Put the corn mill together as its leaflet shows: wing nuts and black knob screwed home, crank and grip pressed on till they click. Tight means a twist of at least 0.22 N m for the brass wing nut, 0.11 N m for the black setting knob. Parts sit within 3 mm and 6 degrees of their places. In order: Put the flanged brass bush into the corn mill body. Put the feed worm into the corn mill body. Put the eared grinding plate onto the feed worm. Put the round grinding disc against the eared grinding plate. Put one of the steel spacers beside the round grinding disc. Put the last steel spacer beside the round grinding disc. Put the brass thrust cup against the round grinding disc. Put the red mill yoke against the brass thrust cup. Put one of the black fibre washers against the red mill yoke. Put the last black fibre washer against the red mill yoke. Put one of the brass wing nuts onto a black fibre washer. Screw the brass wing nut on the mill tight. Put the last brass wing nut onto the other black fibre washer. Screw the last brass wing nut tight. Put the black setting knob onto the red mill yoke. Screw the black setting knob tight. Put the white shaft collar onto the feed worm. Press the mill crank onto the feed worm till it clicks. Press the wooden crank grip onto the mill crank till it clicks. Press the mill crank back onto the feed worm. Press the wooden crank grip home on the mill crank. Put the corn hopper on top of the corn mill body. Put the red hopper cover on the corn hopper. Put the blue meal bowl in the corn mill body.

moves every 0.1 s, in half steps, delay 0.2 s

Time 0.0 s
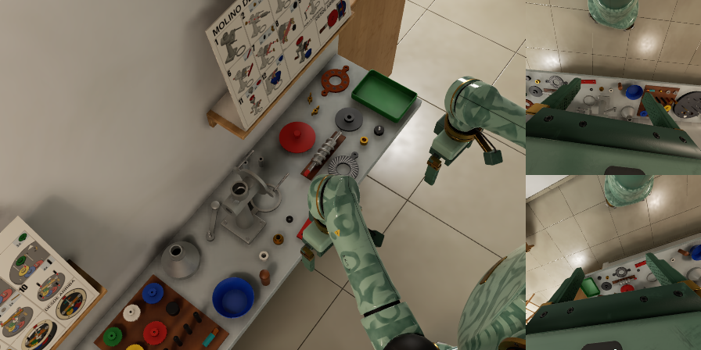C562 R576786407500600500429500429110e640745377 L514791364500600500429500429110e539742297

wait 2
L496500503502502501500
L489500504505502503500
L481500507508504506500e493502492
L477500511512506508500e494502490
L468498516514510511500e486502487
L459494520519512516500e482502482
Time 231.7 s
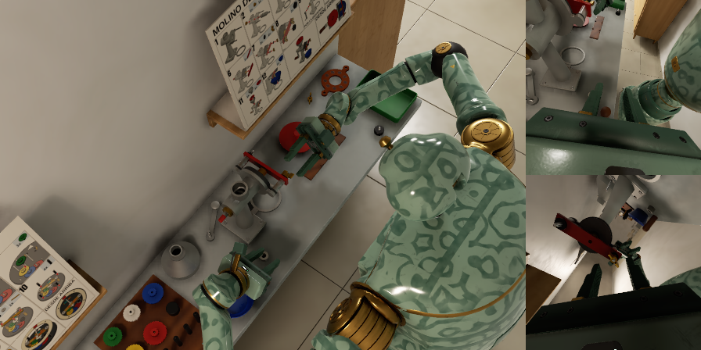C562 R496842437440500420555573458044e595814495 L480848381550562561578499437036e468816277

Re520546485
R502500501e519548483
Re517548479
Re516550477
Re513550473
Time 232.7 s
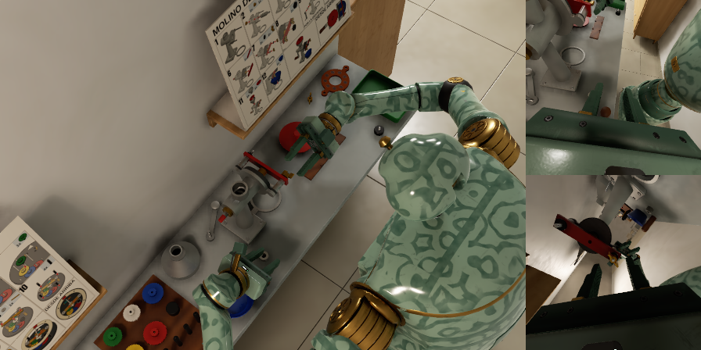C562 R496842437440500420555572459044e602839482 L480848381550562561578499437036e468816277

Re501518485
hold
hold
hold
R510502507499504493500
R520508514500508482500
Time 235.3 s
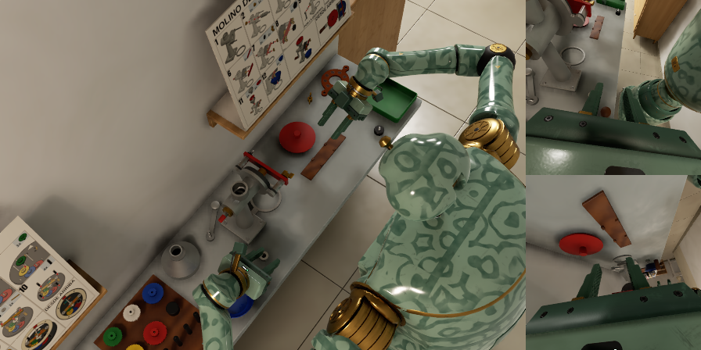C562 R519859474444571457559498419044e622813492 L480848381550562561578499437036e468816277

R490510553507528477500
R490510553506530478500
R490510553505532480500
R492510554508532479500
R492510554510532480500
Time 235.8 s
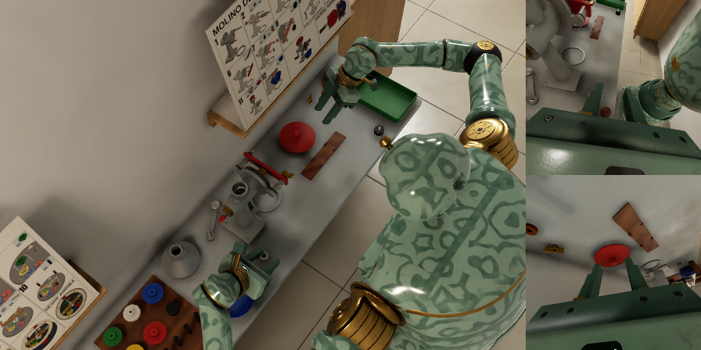C562 R515862491454585476531490405041e612813494 L480848381550562561578499437036e468816277

R492508554509532482500
R492508554507532481500
R493510552507532481500
R494512550507530481500
R494514546508528484500
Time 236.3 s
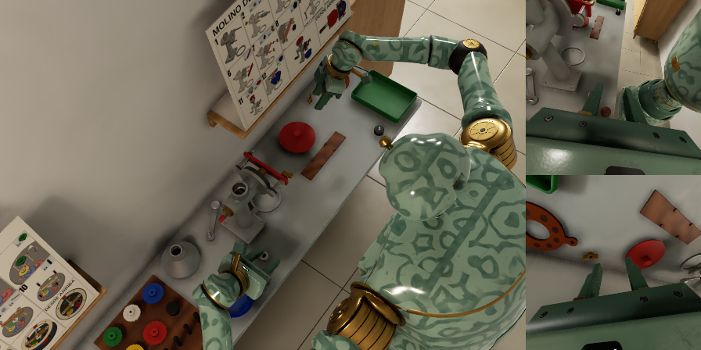C562 R513865505466594495500494400041e602812495 L480848381550562561578499437036e468816277

R492520530505518489500
R492528512
R494522504503502499500
R499510502
R501502498500500500500
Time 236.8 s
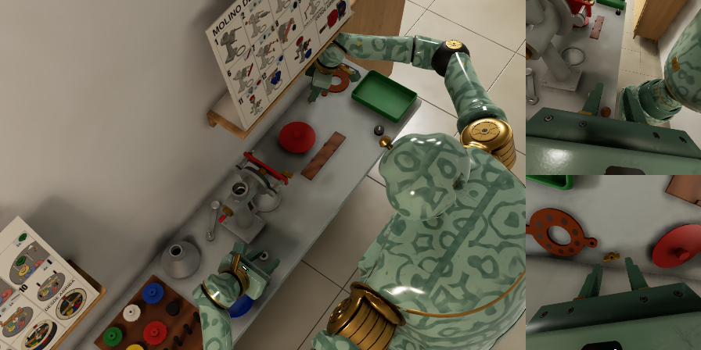C562 R511870514475597503483499401041e595812495 L480848381550562561578499437036e468816277

R501500498
hold
hold
R497510501500496500500
R496520503500494500500
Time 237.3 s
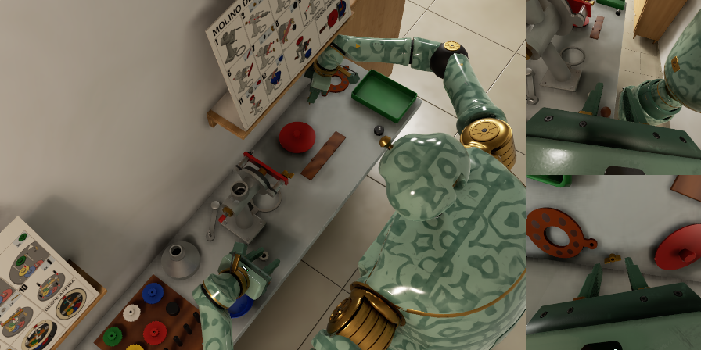C562 R510871514475597504483500401041e595813495 L480848381550562561578499437036e468816277

R495530502500494500500
R493532501
R493524501
R497512501
hold
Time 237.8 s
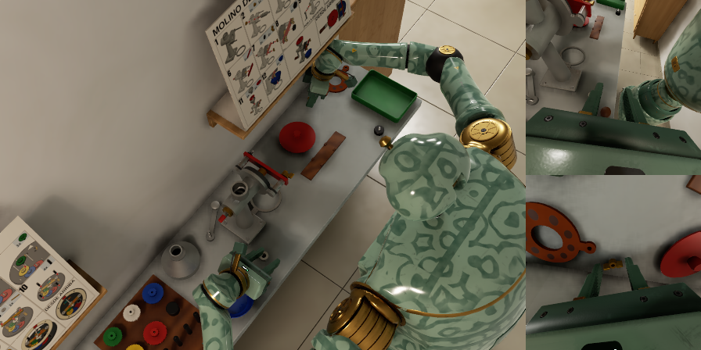C562 R509878514475597503487499401041e592816494 L480848381550562561578499437036e468816277

R500500500
R500500500500498500460
hold
hold
hold
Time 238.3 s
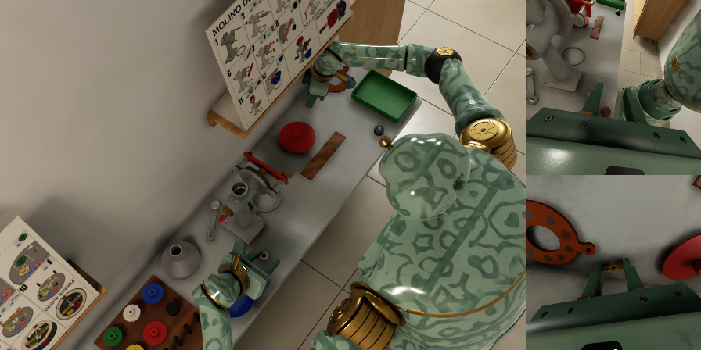C562 R509879514475597503487499401033e592817493 L480848381550562561578499437036e468816277

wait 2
R504486497
R504470495
R504454491498502504500
R502448483495504506500
R492454472486506511500
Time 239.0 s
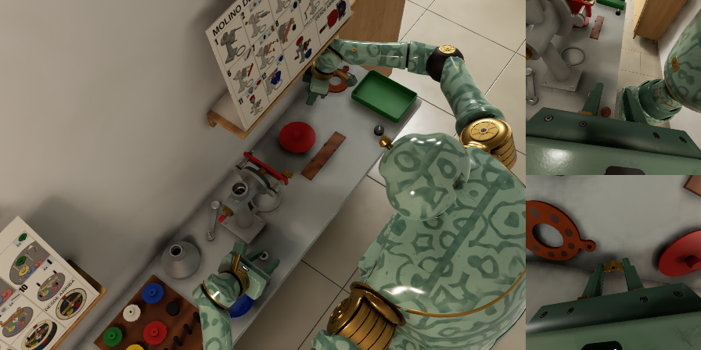C562 R509875514475597503487499401033e593815494 L480848381550562561578499437036e468816277

R482468464478506518500
R475478459474508521500
R472480456474510523500
R470480457473510525500
R472480457473510525500
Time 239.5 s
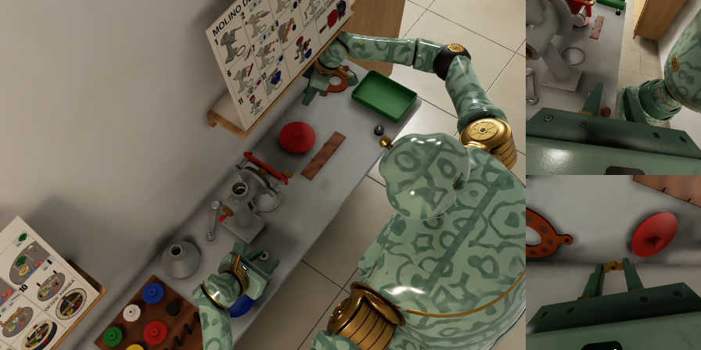C562 R504865504460591487481478404033e597816494 L480848381550562561578499437036e468816277

R472480456471510524500
R474480457471508524500
R473478458469508523500
R472478457470506521500
R472478456471506519500e503524490
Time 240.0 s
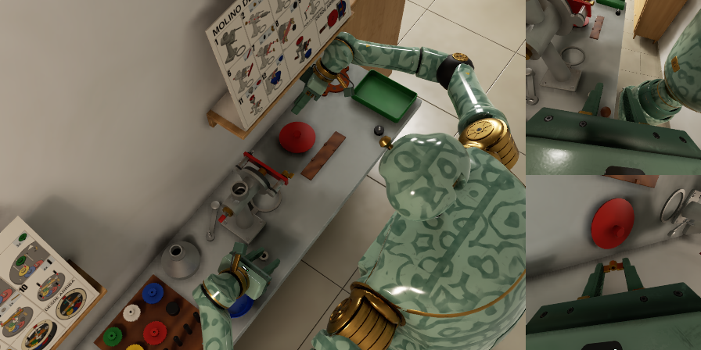C562 R497860492440574469481449416033e600823492 L480848381550562561578499437036e468816277

R474478457468506520500
R475476459468504520500
R476478457468504520500
R474478457467504517500
R474478457467502517500
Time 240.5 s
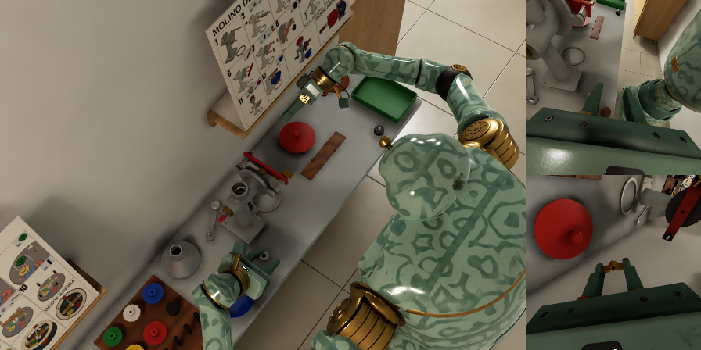C562 R490854480427551454488424436033e600831488 L480848381550562561578499437036e468816277

R475476459467500517500
R477476460465500517500
R477476460465498517500
R478476458467498517500
R477478460468498516500
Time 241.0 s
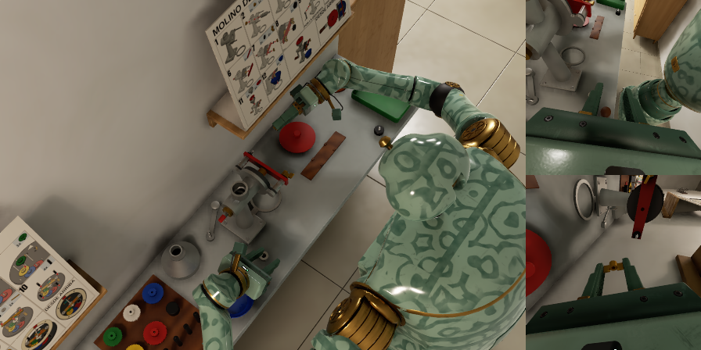C562 R484848470422525443499408460033e597839483 L480848381550562561578499437036e468816277

R477478460466498515500
R473482458474498512500
R472488456482500509500
R475492464491500505500
R482496473
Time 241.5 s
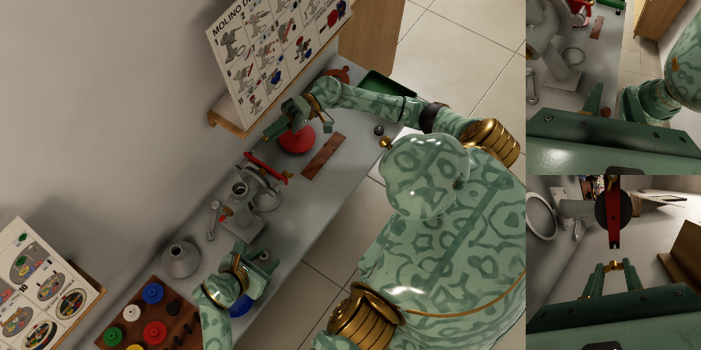C562 R476842458421498438512401488033e589849472 L480848381550562561578499437036e468816277

R489500486
R496500494
hold
R501498498
hold
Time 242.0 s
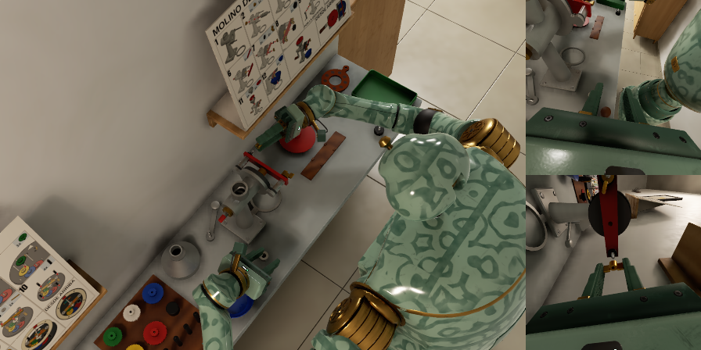C562 R473842454422497438513401490033e587850471 L480848381550562561578499437036e468816277

hold
R497498496
R496498494
R494498490501500498500
R492498489
R494498490
R495500491
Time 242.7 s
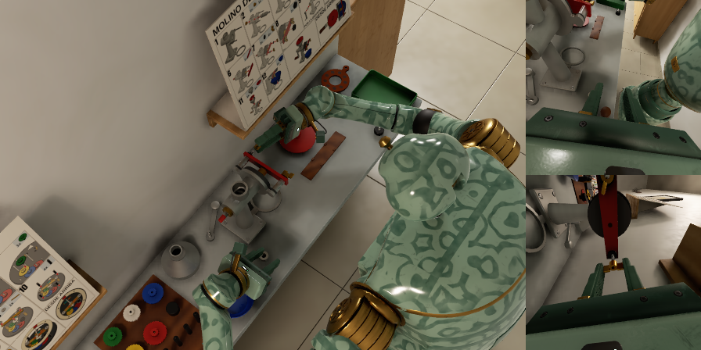C562 R472842452422497438512401489033e586850471 L480848381550562561578499437036e468816277

R496500494
R496500494
hold
hold
hold
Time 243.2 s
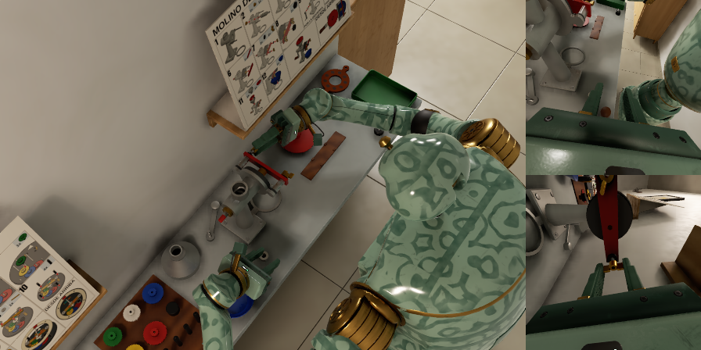C562 R470842451422497438512401489033e585850470 L480848381550562561578499437036e468816277

R499498497
R496498494
R494498490
R495500491
R498500495
hold
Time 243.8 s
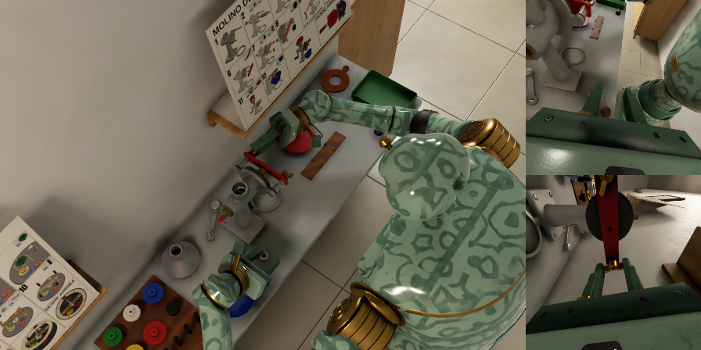C562 R470842449421498438512401489033e584850470 L480848381550562561578499437036e468816277

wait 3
R501498498
R503498499500498500511
hold
hold
R500500500
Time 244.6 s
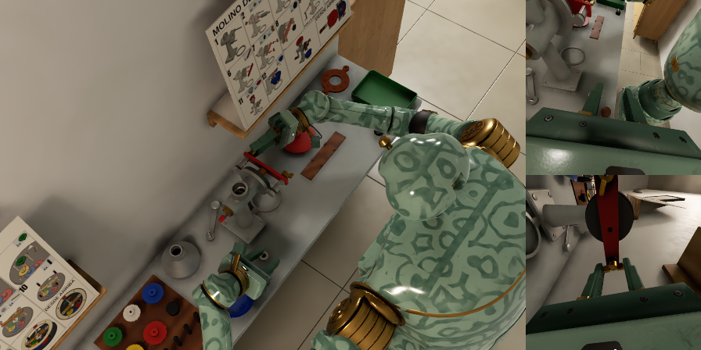C562 R469842449422497438512401489044e584850470 L480848381550562561578499437036e468816277

R500500500504500502500
R500498500511498510500
R502498501523498518500
R502498501527496522500
R502498501527496522500
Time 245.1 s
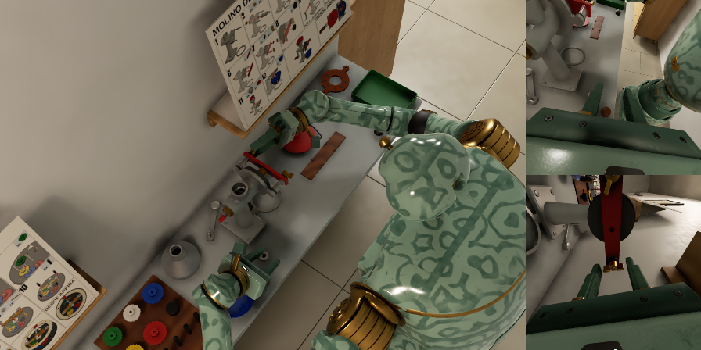C562 R469842449423497437519404481044e583850470 L480848381550562561578499437036e468816277

R500500500527496522500
R501500498527496522500
R503498499527496522500e492502494
R502500501528496525500
R501500498526496524500
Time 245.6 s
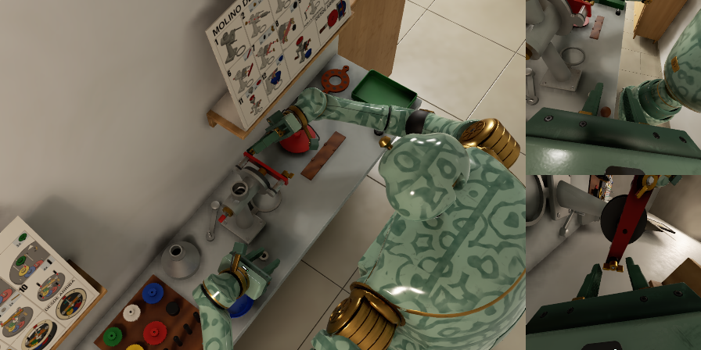C562 R470842449426498433539418459044e581850469 L480848381550562561578499437036e468816277

R500498500526496524500
R502500501526496524500
R502500501526496524500
R501498498526496524500
R501498498526496524500
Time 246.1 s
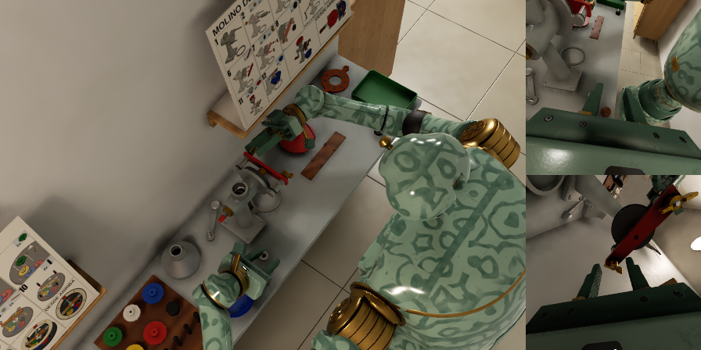C562 R470842449429497430556439445044e579849469 L480848381550562561578499437036e468816277

R502498501524496523500
R502500501524496525500
R501500498525496526500
R501498498525496526500
R502498501525496526500
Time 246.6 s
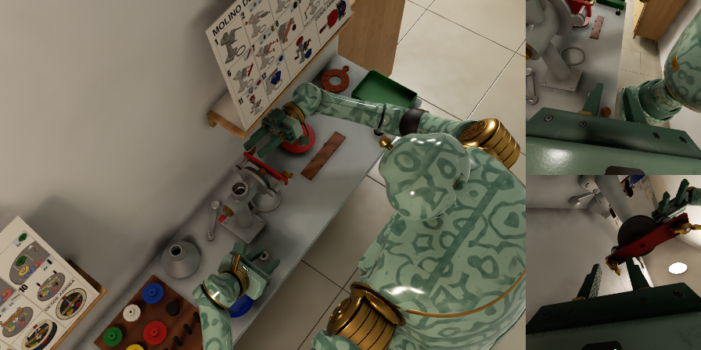C562 R470842449432498426571471436044e577848470 L480848381550562561578499437036e468816277

R502498501524496525500
R501500498524496525500
R501500498524494525500
R500500500523494526500
R502498501523496526500
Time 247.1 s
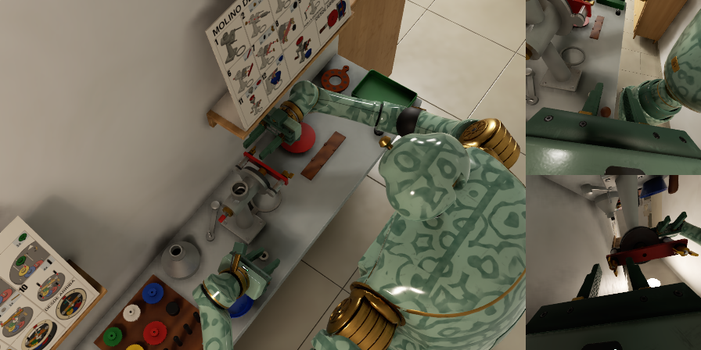C562 R470842449435499424576501435044e575847470 L480848381550562561578499437036e468816277

R503498499522496524500
R503500499521496521500
R500500500513498515500
R500498500507500508500
hold
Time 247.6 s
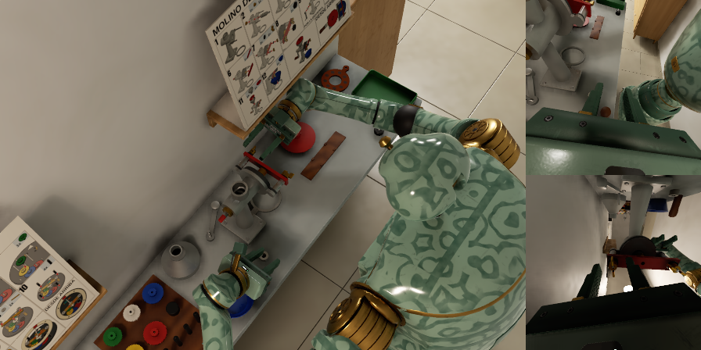C562 R470842449439500421575530442044e573845471 L480848381550562561578499437036e468816277

hold
hold
R499498497500498500500
R497498496502498501460
R499498497502500501460
R501500498502500501464
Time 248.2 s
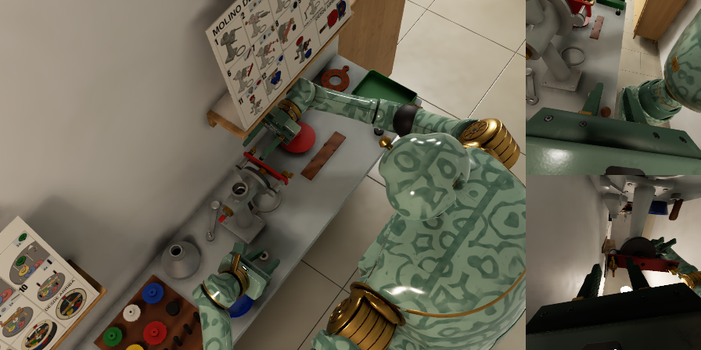C562 R470842449439500420575533443044e572844471 L480848381550562561578499437036e468816277

hold
hold
hold
R498500499496500494500
R498500499474500467500
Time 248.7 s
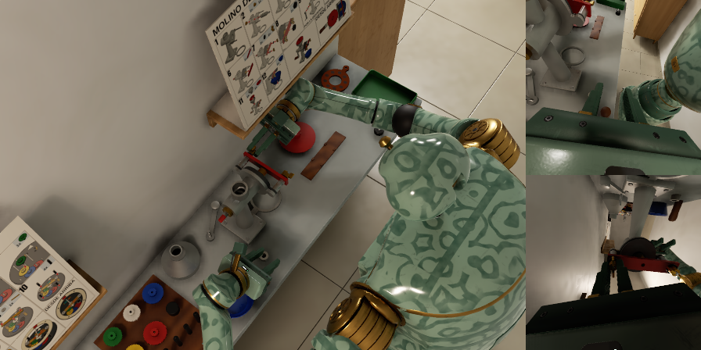C562 R470842449439501420575534443012e572844471 L480848381550562561578499437036e468816277

R498500499450500438500
R498500499440500422500e500500500
R499500497437500419500
R499500497436502420500
R499498497437502419500
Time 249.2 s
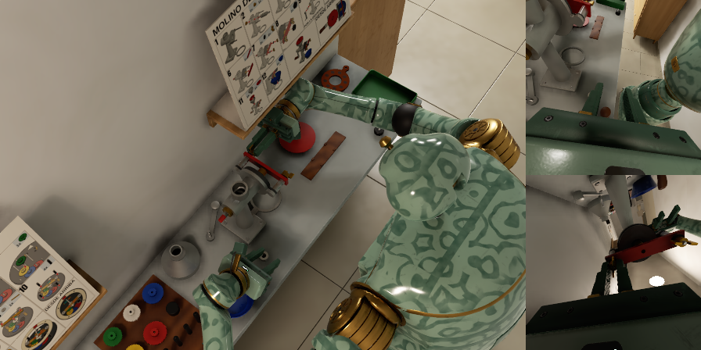C562 R470842449440501420577477441012e572844471 L480848381550562561578499437036e468816277

R501498498437500419500
R501498498436500420500
R501498498436500420500
R501498498441500425532e497496501
R501498498463500453500
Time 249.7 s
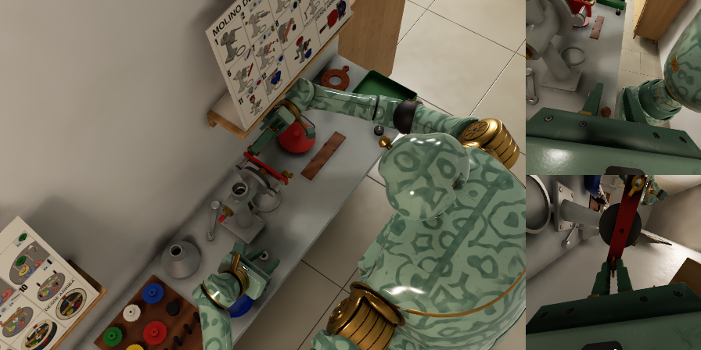C562 R469842449439501421529407477012e573843473 L480848382550562561578499437036e468816277

R501498498490500489500
R502500501525500532500
R502500501554500568500
R502500501566500585500
R500498500567500586500
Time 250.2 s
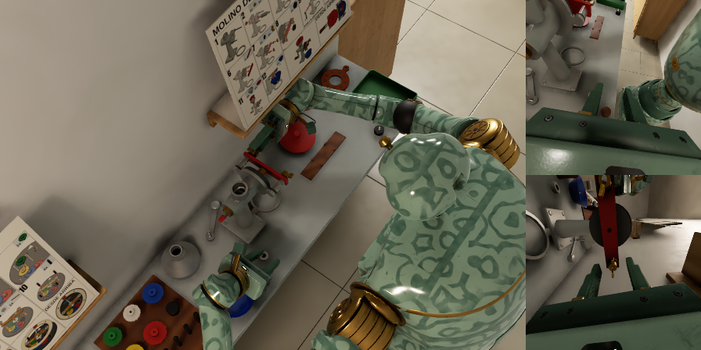C562 R470842449439501421526406479044e573843473 L480848381550562561578499437036e468816277

R500498500567500586500
R501498498569498587500
R501500498570500585500
R500500500567500586500
R502500501567500586500e495508491
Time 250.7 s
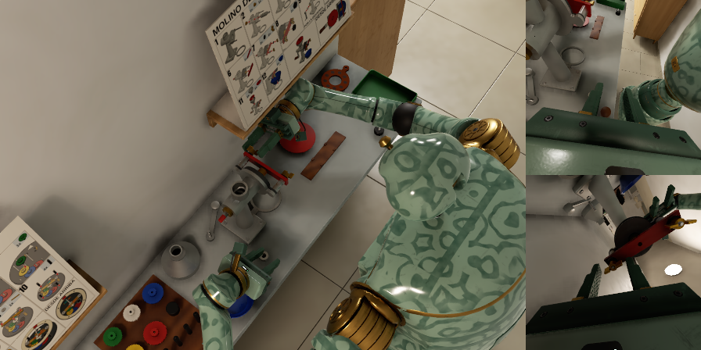C562 R470842449440501420576470442044e573843472 L480848381550562561578499437036e468816277

R502498501566500580460
R501500498542500551460
R500498500511500514468
R500500500474500467500
R500500500446500432500
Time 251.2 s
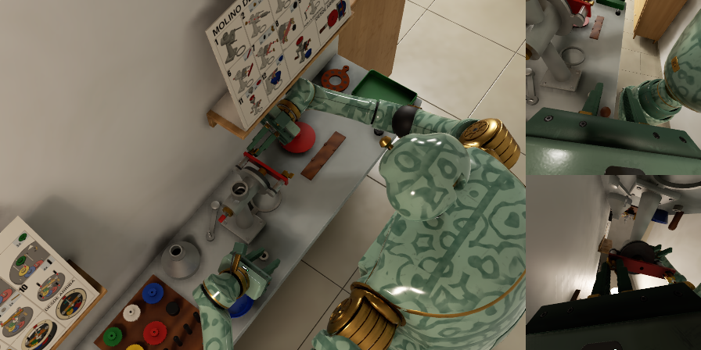C562 R470842449439501421571547447012e572845471 L480848381550562561578499437036e468816277

R500500500433500417500
R500500500431500413500
R500500500431500413500e501500503
R501500498433500412500
R501500498433500414500
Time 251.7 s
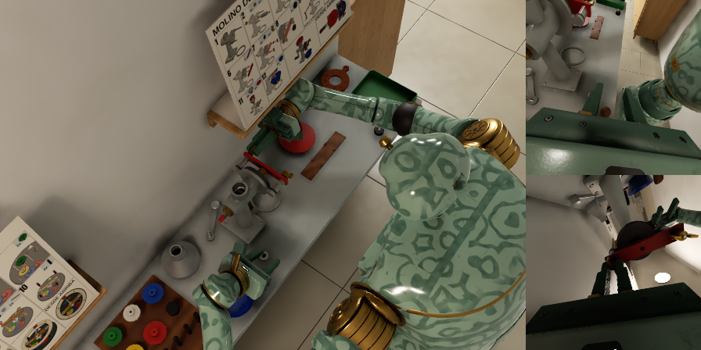C562 R470842449439500420572457445012e572844472 L480848381550562561578499437036e468816277

R501500498433500414500
R501498498433500414500
R501498498437500419532e502496501
R501498498459500447500
R501498498487500485500
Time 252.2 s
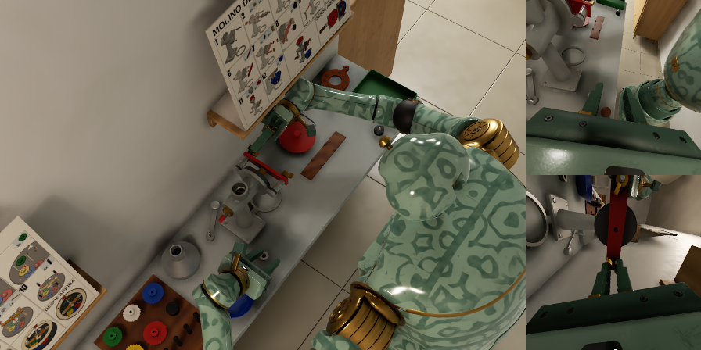C562 R469842449439501420509401492023e573842473 L480848382550562561578499437036e468816277

R503500499525500532500
R502500501554500568500
R500498500568500584500
R501498498565500582460
R501498498541500553460
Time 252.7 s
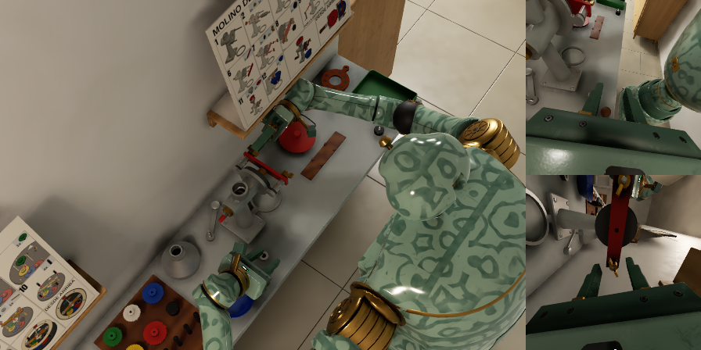C562 R470842449439501421540414468044e573843473 L480848381550562561578499437036e468816277

R500500500511500514460
R501498498475500468487
R501498498446500432500
R501498498433500417500e500496504
R501498498437500419532
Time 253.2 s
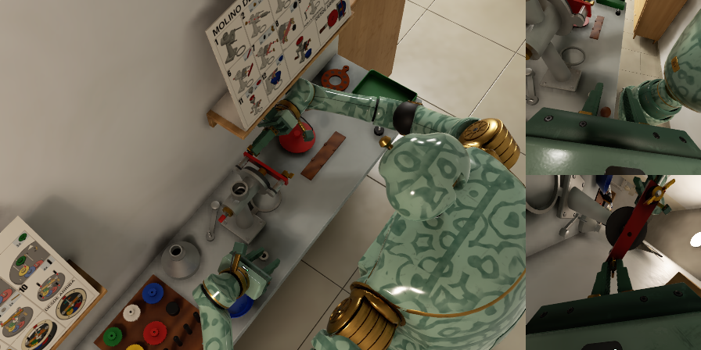C562 R470842449439501421545418464012e573843472 L480848381550562561578499437036e468816277

R501498498459500447500
R500498500487500485500
R502500501525500532500
R502500501554500568500
R500500500567500586500
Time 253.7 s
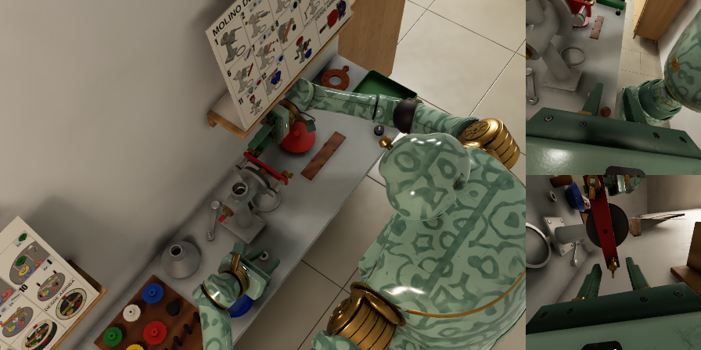C562 R469842449439501420510401491044e573842473 L480848381550562561578499437036e468816277

R501498498569500587500
R501498498567500586500e496510489
R502498501569498587500
R500500500569498587500
R500500500569500587500
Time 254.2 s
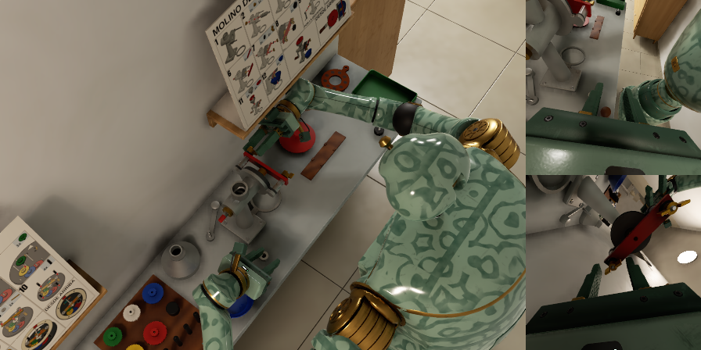C562 R470842449439500421569450447044e573844472 L480848381550562561578499437036e468816277

R501500498567500586500
R503498499563500581460
R502498501542500551460
R500500500511500514470
R500500500475500468500
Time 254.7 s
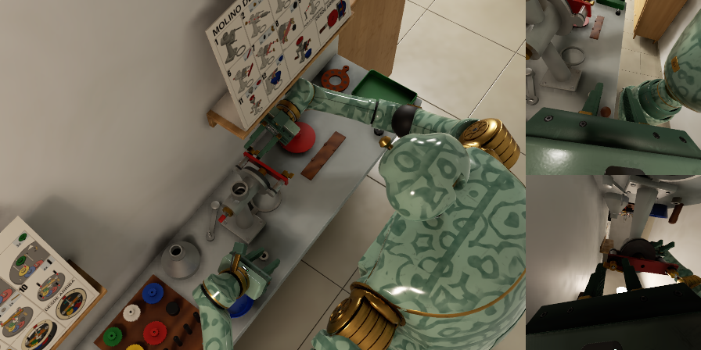C562 R470842449440500420572544446017e572844471 L480848381550562561578499437036e468816277

R500500500446500432500e500502500
R500500500433500417500
R500500500431500413500
R500500500433500414500
R500500500433500414500
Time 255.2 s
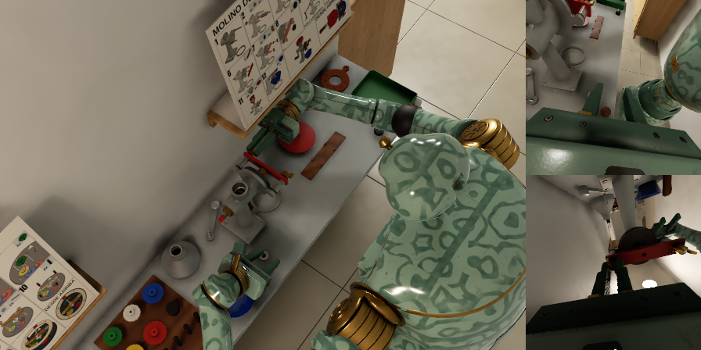C562 R469842449439500420579487440012e572845471 L480848381550562561578499437036e468816277

R501500498433500414500
R503498499433500414500e501496503
R503498499432500412500
R503498499437500419500
R501498498460500450500
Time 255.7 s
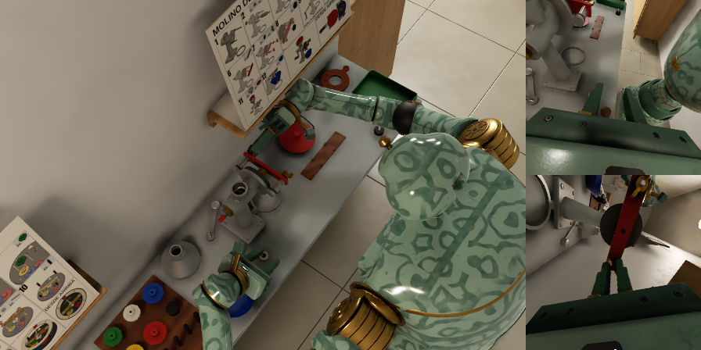C562 R469842449439501421531408475012e573843473 L480848381550562561578499437036e468816277

hold
R503498499497500496500
hold
hold
R503498499500500500532
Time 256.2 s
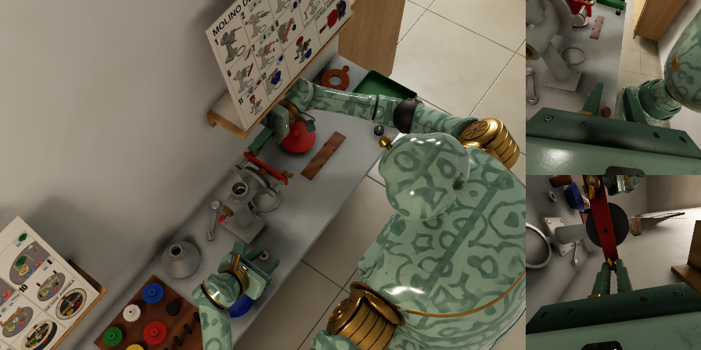C562 R469842449439501421500400498012e573842473 L480848381550562561578499437036e468816277

R503498499505500504500
R503498499527500535500
R500498500554500568500
R500500500567498583500
R501500498565498582460
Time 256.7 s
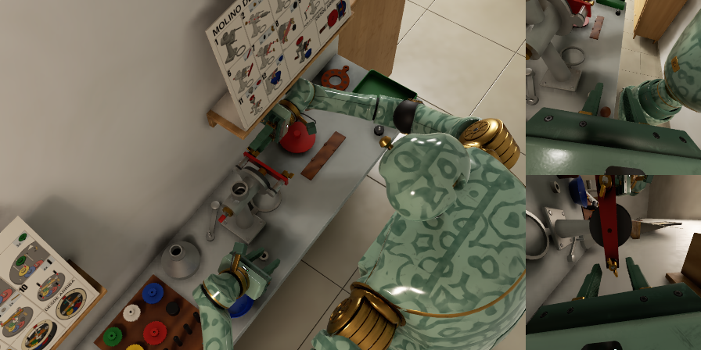C562 R470842449439501421526406479044e573843473 L480848381550562561578499437036e468816277

R501498498541500553460
R500498500511500514460
R500498500475500468485e499502497
R500498500446502432500
R500498500434502415500
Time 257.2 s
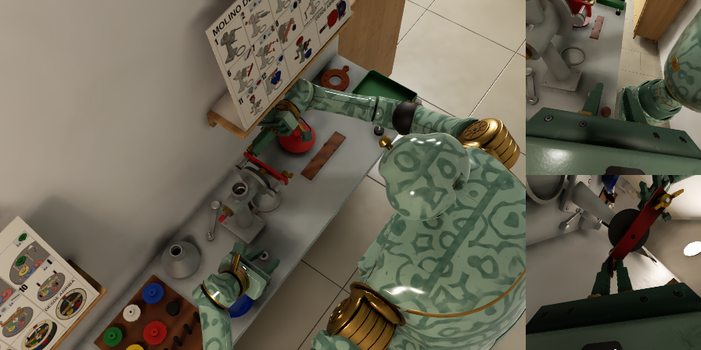C562 R469842449440501420551424460012e573843472 L480848381550562561578499437036e468816277

R500498500435500418532
R501498498458500449500
R501498498487500485500
R502500501525500530500
R502500501554500568500
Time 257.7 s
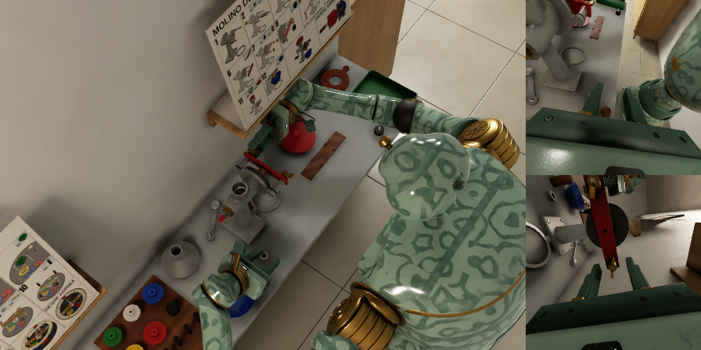C562 R469842449440501420502400498044e573842473 L480848381550562561578499437036e468816277

R500500500566500585500
R501500498569500587500e496510489
R501498498567500586500
R501498498567500586500
R502500501569500587500
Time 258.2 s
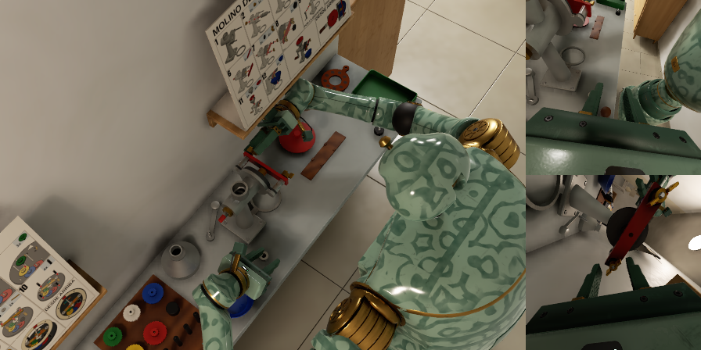C562 R469842449439501421559434454044e573843472 L480848381550562561578499437036e468816277

R502500501569500587500
R500500500569500587500
R501498498564500580460
R501498498540500550460
R500498500511500514460
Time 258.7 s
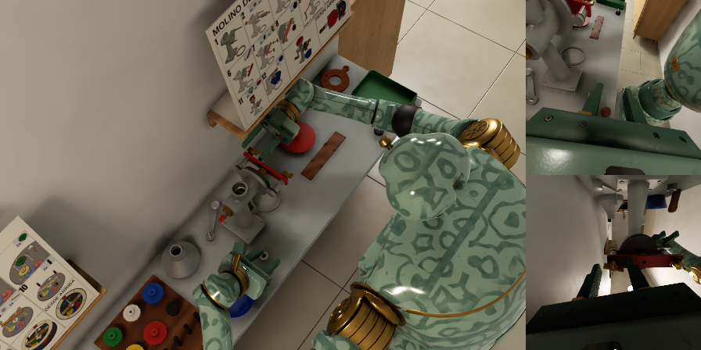C562 R469842449439501421573539444039e572845471 L480848381550562561578499437036e468816277

R502498501475500468500
R502498501446500432500e498500499
R500498500432500416500
R500498500431500413500
R500498500431500413500
